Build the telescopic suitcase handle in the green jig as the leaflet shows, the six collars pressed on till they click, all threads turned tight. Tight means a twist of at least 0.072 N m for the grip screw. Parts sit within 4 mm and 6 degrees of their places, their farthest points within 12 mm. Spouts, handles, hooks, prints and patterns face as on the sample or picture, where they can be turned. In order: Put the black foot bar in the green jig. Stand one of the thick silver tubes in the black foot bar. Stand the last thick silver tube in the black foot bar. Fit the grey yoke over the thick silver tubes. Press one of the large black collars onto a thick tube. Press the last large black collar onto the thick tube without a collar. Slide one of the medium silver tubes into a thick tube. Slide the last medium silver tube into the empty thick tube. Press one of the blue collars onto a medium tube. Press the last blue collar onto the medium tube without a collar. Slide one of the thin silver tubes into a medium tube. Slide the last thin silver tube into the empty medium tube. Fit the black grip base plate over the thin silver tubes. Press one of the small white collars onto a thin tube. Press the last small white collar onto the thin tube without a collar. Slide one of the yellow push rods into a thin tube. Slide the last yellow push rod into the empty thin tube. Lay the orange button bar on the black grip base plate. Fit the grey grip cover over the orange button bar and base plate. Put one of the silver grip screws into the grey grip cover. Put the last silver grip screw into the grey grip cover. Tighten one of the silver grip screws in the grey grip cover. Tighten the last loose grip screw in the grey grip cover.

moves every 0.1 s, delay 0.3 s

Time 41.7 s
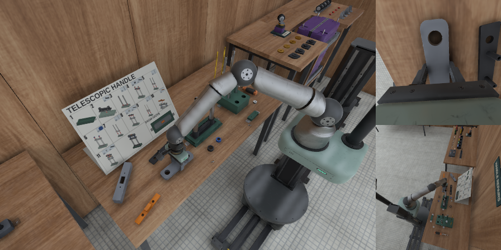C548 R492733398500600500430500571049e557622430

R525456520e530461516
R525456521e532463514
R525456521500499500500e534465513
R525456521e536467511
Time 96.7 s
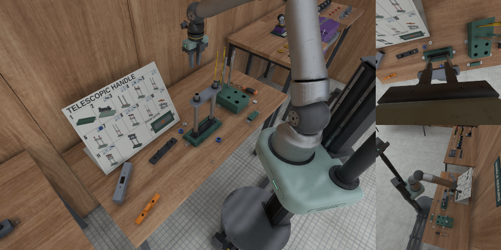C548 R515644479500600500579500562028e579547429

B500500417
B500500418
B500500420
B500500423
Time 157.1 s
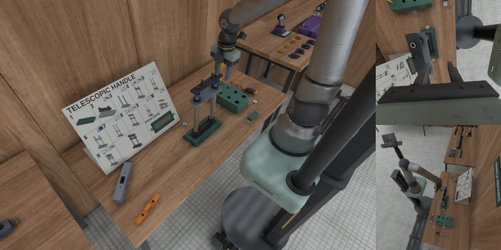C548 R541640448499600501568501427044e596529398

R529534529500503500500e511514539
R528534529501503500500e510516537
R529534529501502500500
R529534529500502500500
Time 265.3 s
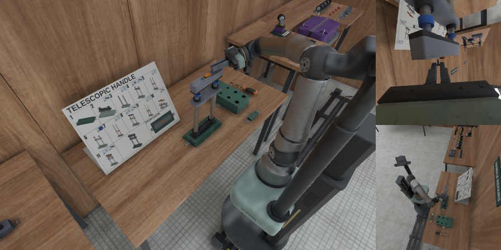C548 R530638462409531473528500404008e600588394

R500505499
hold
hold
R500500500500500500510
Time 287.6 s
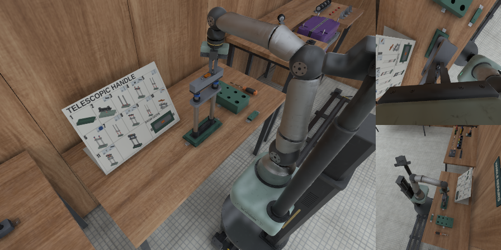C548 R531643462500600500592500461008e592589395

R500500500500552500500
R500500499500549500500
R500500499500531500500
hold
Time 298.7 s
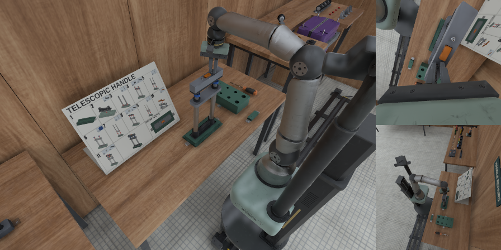C548 R531643462500600499403500526007e592589395

R500500500500552500500
R500500500500553500500
R500500500500552500500
R500500500500552500500
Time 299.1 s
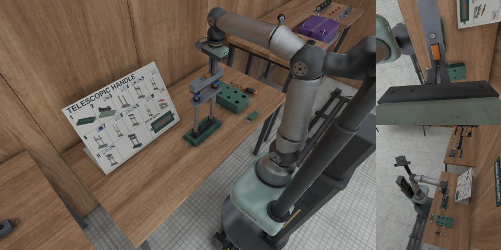C548 R531643462500600500442500582007e592589395

R500500500500552500500
R500500500500552500500
R500500500500553500500
R500500500500553500500
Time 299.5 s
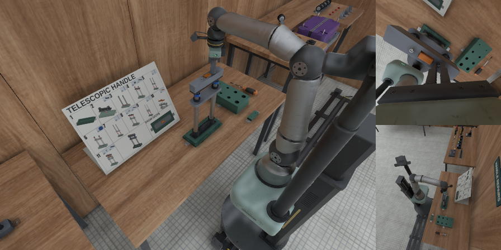C548 R531643462500600500518500598007e592589395

R500500500500552500500
R500500500500552500500
R500500500500552500500
R500500500500553500500
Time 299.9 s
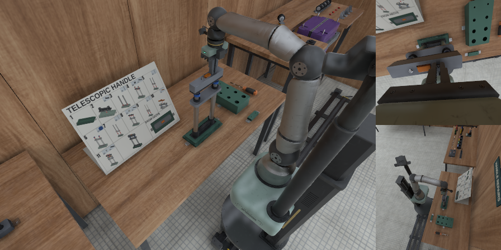C548 R531643462500600500583500556007e592589395

R500500500500553500500
R500500500500552500500
R500500500500552500500
R500500500500552500500
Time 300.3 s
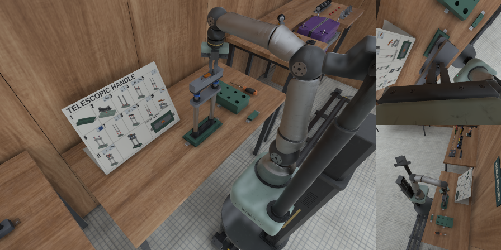C548 R531643462500600500598500480007e592589395

R500500500500552500500
R500500500500553500500
R500500500500541500500
R500500500500520500500
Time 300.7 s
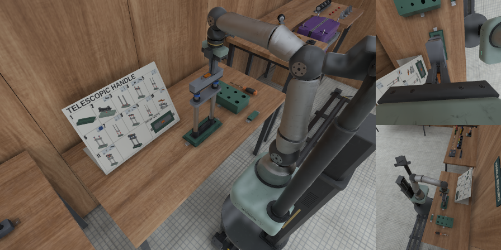C548 R531643462500600500555500417007e591589395

hold
hold
R500500500500499500510
R500500500500500500508
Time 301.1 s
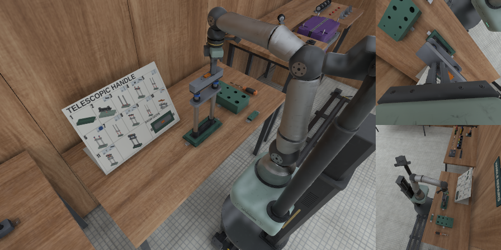C548 R531643462500600500511499401007e591589395

hold
hold
R499499500500498500500
R499495500500492500500
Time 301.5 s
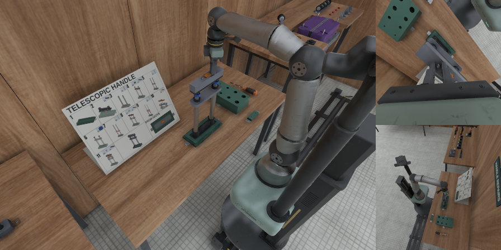C548 R532643462500600500511500401015e591589395

R500492500500482500500
R501494500500467500500
R500498500500453500500
R500500500500448500500
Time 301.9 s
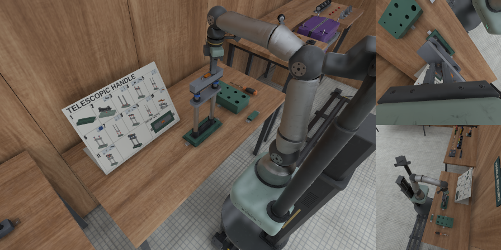C548 R531642462500600500520500402015e591589395

R500501500500447500500
R500500500500446500500
R500500500500446500500
R500500500500446500500
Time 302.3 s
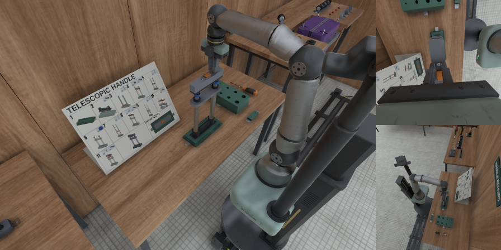C548 R531641462500600500578500437015e591589395

R500500500499446500500
R500500500499446500500
R500500500500446500500
R500500500500446500500
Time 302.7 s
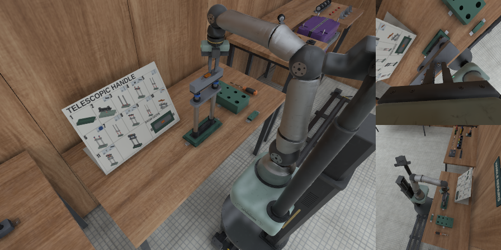C548 R531641462500600500599500514015e592589395

R500500500500446500500
R500500500500447500500
R500500500500447500500
R500500500500446500500
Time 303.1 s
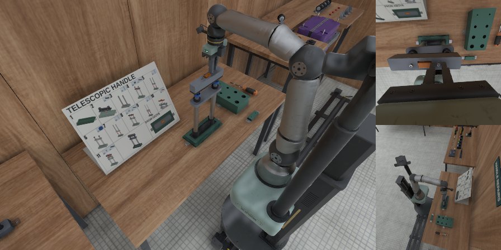C548 R531641462501600500558500582015e591589395

R500500500500446500500
R500500500500446500500
R500500500499446500500
R500500500499446500500
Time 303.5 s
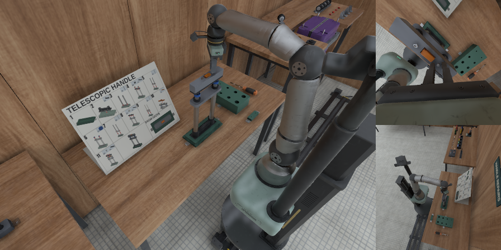C548 R531641462500600500480500598015e592589395

R500501500500449500500
R500504500500461501500
R500507500500475501500
R500506500500488500500
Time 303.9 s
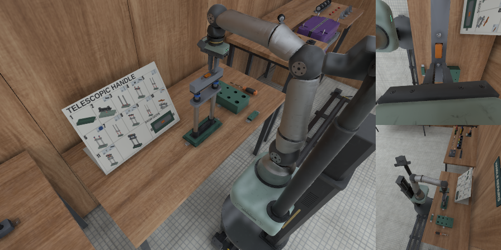C548 R531641462501600499415501553015e592589395

hold
hold
hold
R500500500500500500485
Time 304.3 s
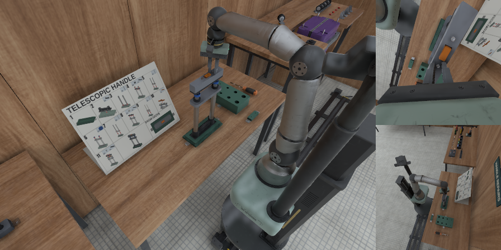C548 R531643462500600500403500523015e592589395

hold
hold
hold
hold
hold
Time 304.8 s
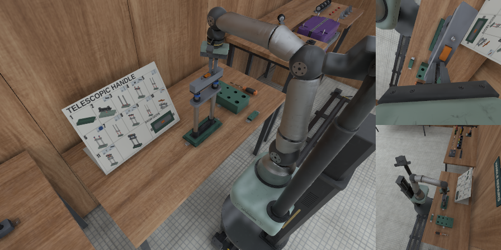C548 R531643462500600500403500523007e592589395

hold
hold
hold
Re496500496
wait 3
Re497500497
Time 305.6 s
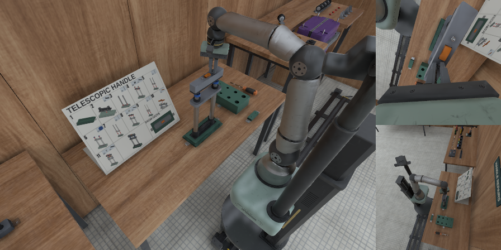C548 R532643462500600500403500524007e591589395

hold
hold
Re496500496
hold
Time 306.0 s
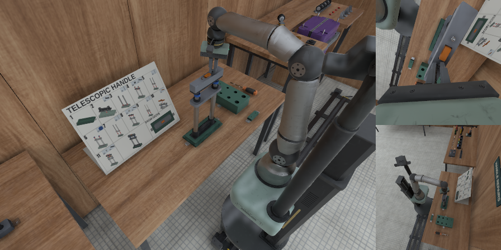C548 R531643462500600500403500524007e590589394

hold
Re495501496
R501500500500508500500
R499500499500526500500
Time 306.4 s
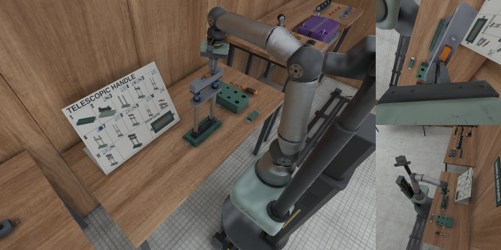C548 R531643462500600500403500523007e589589392

R501500501500541500500
R500500500500546500500
R500500500500547499500
R500500500500548499500e495500497
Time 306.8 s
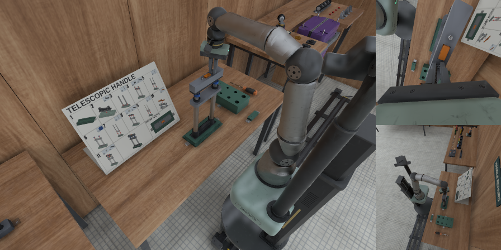C548 R531643462500600500412500548007e588589391

R500500500500548500500
R500500499500548500500
R501500501500548500500
R499500500500547500500
